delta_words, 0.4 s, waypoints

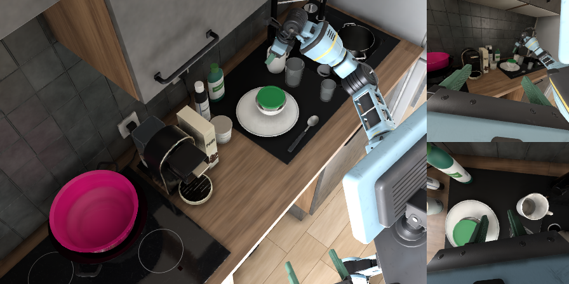R 126 1220 1166, -36 92 15, 37 0 93, 43. L 162 1072 333, -31 7 95, 94 17 29, 110. Camera 1391, -6 84 54, 100 7 0

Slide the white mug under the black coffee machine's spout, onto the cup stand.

R right 55 down 39 away 87 ccw 5 open 57 L right 0
